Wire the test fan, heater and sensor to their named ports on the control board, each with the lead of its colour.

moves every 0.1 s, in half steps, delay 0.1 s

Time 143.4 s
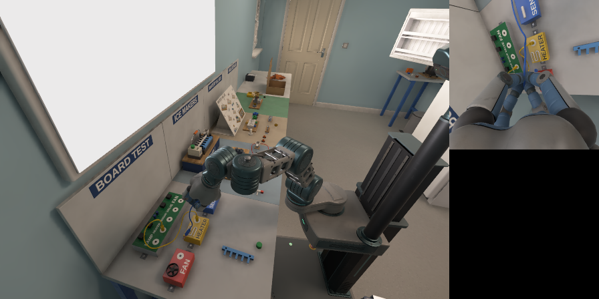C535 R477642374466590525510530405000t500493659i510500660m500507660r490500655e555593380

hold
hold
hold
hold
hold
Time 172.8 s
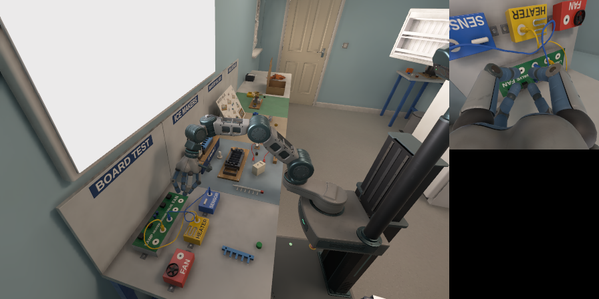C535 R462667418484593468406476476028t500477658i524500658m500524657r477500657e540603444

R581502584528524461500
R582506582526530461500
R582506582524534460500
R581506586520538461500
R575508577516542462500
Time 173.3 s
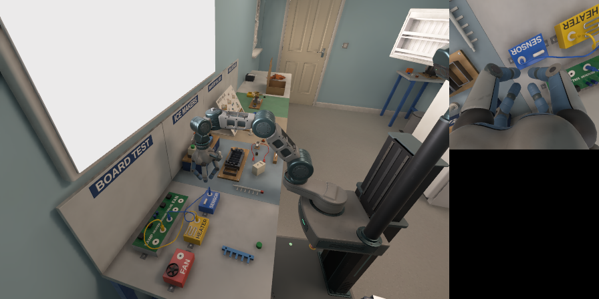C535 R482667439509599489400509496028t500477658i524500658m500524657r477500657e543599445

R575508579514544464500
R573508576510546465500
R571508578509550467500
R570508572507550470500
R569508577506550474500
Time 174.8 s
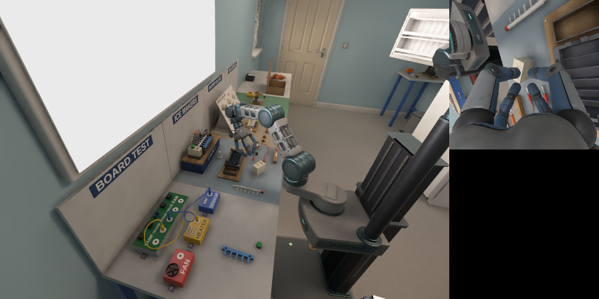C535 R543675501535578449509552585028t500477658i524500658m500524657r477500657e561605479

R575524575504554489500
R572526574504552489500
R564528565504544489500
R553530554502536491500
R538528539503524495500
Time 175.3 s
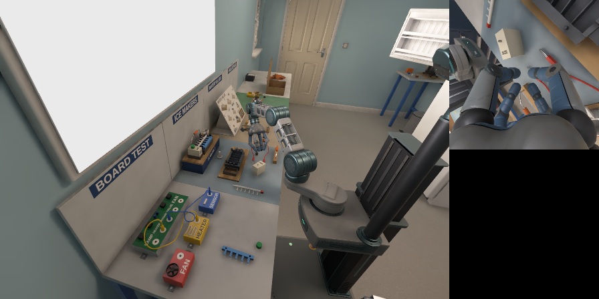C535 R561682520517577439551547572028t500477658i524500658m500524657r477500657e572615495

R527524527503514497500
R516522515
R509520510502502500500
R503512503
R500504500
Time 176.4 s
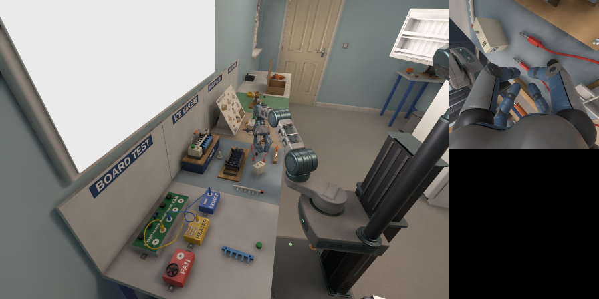C535 R567689526511578438560544567028t500477658i524500658m500524657r477500657e575619499

hold
hold
hold
hold
R504508481502502498500
R506518462
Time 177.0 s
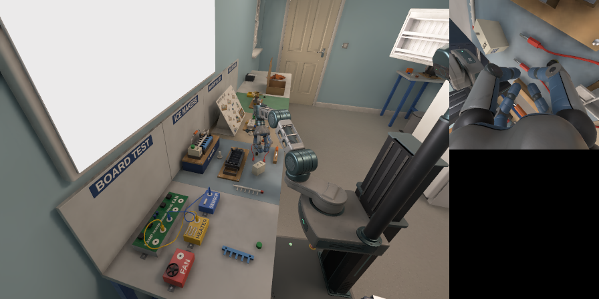C535 R566689526511577438560545566028t500477658i524500658m500524657r477500657e575619499

R504522454
R505526458
R505526468
R503524477
R501520485
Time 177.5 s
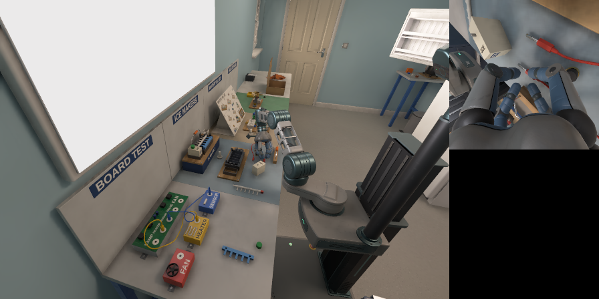C535 R568695516511578438561544566028t500477658i524500658m500524657r477500657e572617491

R502514489
R501508494
Ri501500500
hold
Rm500501501
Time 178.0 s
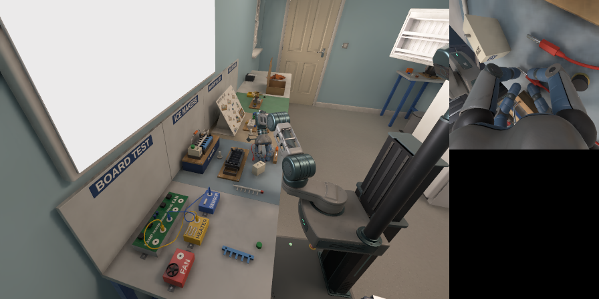C535 R568698513511578438561544566027t500477658i522500657m500523657r477500657e571619489

Ri503500501
hold
Rt500505500i497500501m500497501r505500500
R500504500m500496501
R500508500t500506500i496500501r505500500
R500508500t500506500i502500500m500495500r505500500
R500510500t500506500m500495500r505500500
Rt500506500m500495500r505500500
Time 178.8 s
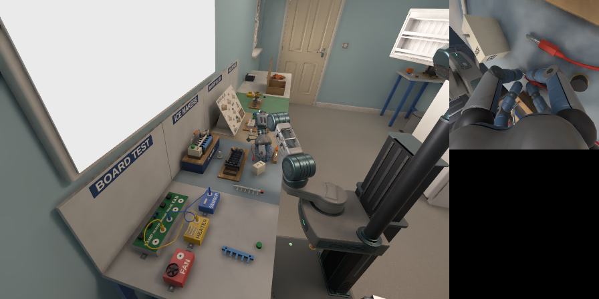C535 R568699513511578438561544566014t500485658i519500657m500518658r483500658e571619489

Rt500506500m500495500r505500500
Rt500506500m500494500r505500500
Rt500506499r506500499
Rm500493499r507500499
Rm500492499r507500499
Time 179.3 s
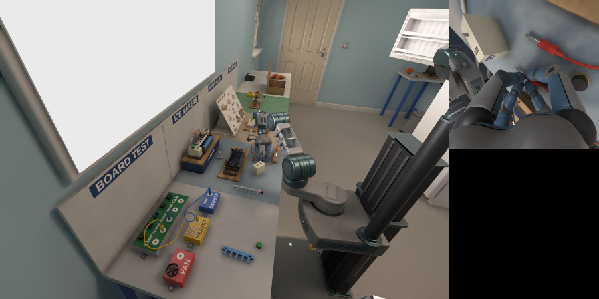C535 R568699513511578438561544566004t500491659i519500656m500514659r488500659e571619489

hold
R498508498t500505498i500500501m500494497r506500497
R498506498500500500500t500506497i498500499m500492495r508500495
R498504498
R498502498t500505497m500492496r507500496
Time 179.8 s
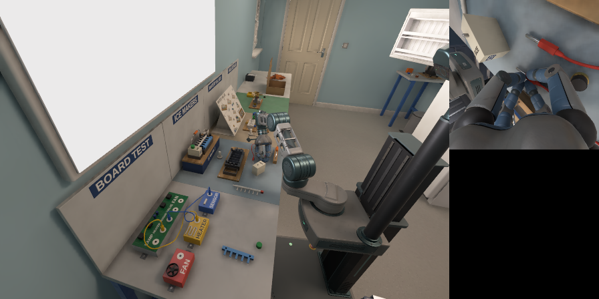C535 R568699513511578438561544566003t500491659i520500656m500513659r489500659e571619489

R498500498t500507496i495500498m500489494r511500494
R498496500i494500498
R500492500t500507496
R500486500
R500480500r512500494
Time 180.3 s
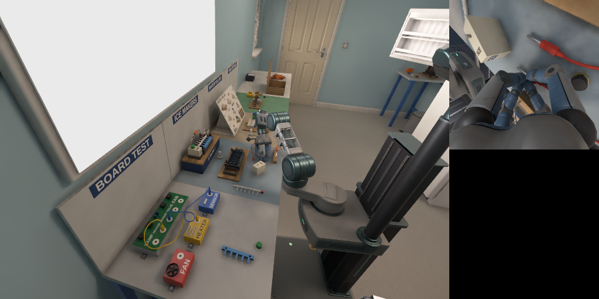C535 R568697513511578438561544566000t500492658i517500655m500510657r489500659e571618489

R500472498t500508496i495500498m500491495r513500493
R500468500t500509496m500490495r514500493
R500478500t500504498i501500500m500496498r508500496
R500492500i501500500r507500496
hold
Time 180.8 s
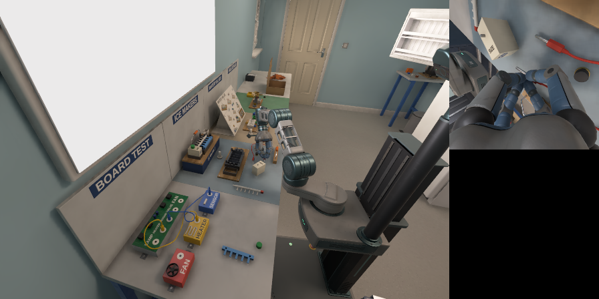C535 R568691513511578438561544566000t500492658i517500656m500510657r488500659e572613488

hold
Rr507500496
R500496500i499500500
R500472502504504501500t500504497m500497498
R501448506509506504500
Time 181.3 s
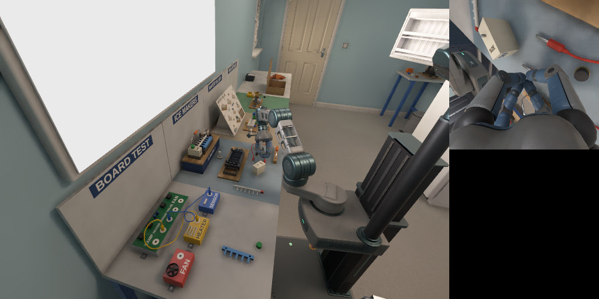C535 R568689513510579439562543566000t500492658i518500656m500510657r488500658e572612487

R504436516517506504500t500503498r507500497
R505436532526506504500
R506440544531506503500t500501500i499500502m500498501r504500499
R505446550535504502500
R507450556537502502500i498500502m500497501r504500499
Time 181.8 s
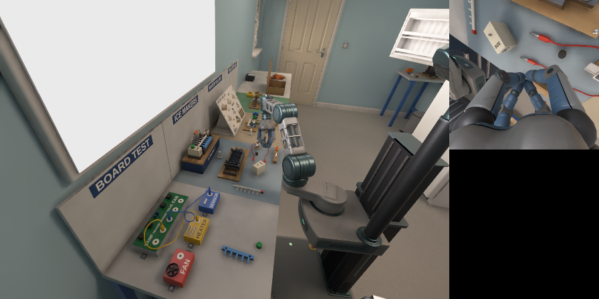C535 R569674521504590457564531571000t500491658i517500657m500510658r487500659e575603481

R507452560537502502500t500501499i496500500m500496499
R508452562539504499500i495500500
R506454562539502499500i494500500m500497499r502500498
R504452563539500499500i494500500
R504450563539500499500t500502499i493500499
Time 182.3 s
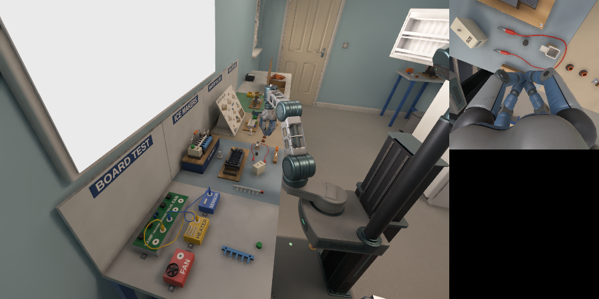C535 R571660541503600494565502576000t500490658i514500659m500509659r486500659e577597474

R499446560539500499500t500500499r501500498
R494442557539500499500t500502498i492500496m500493496r506500496
R487434552539498499500
R482430547539496499500
R473422537539496501500i493500496
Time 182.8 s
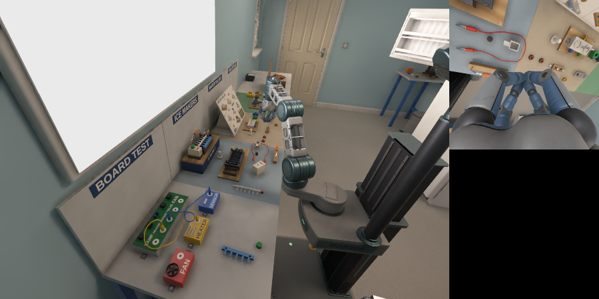C535 R569643557503596529564476573000t500490657i512500659m500509658r487500658e576594468

R465416526537496502500
R458412512535494502500
R453412500533492503500
R456408487532494505500
R460406478530496507500m500494497
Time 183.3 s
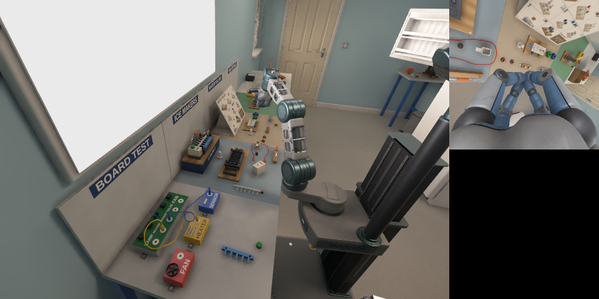C535 R558619560498581558562455565000t500490657i513500659m500509658r487500658e573589456

R468406468528496508500i494500497
R475406461528498506500
R481406453526500506500m500495497
R484410446523500509500
R493412442521500512500
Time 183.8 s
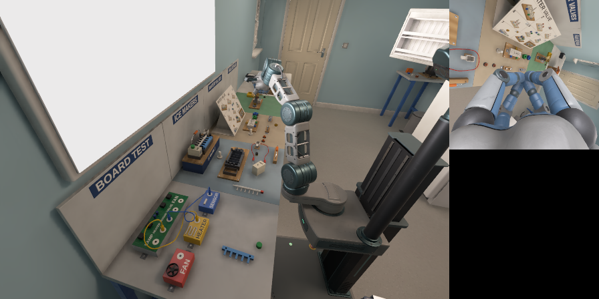C535 R551596551492566575564445554000t500490657i513500659m500509658r487500658e574585443

R498414439521502512500
R496416437523502509500m500495497
R496418437523500509500
R499420441523498509500r505500498
R500422445521498510500
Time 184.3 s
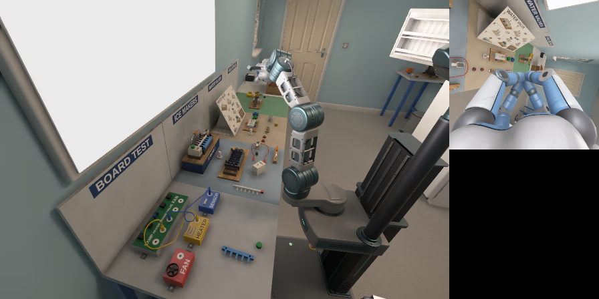C535 R550570533486546588570442542000t500490657i513500659m500509658r487500658e579581422

R498428447521500510500i495500497
R497434449519500510500
R499448451514498509500
R497464458510496506500
R499480476507498503500i495500497
